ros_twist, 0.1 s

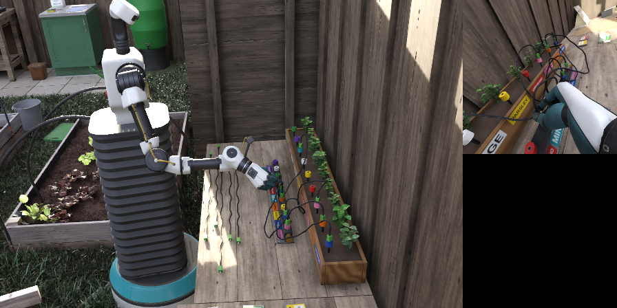R 551 -507 85, 84 3 -54, 3 -100 -1, 0, tips 14 40 125, 17 51 126, 6 45 63, -10 43 56, -22 42 51. Base. Camera 118 -2049 1066, 14 87 -47, 98 -19 -6

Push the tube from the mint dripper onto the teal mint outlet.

twist: {linear: {x: -0.002, y: -0.009, z: -0.018}, angular: {x: 0.00, y: 0.00, z: 0.00}}
gripper: {position: 0.000}
thumb: {thumb_x: -0.010, thumb_y: -0.120, thumb_z: 0.040}
index: {index_x: -0.020, index_y: 0.120, index_z: 0.050}
middle: {middle_x: 0.000, middle_y: -0.002, middle_z: 0.044}
ring: {ring_x: 0.000, ring_y: -0.020, ring_z: 0.020}
little: {little_x: 0.000, little_y: 0.000, little_z: 0.020}
cmd_vel: {linear: {x: 0.000, y: 0.000}, angular: {z: 0.00}}
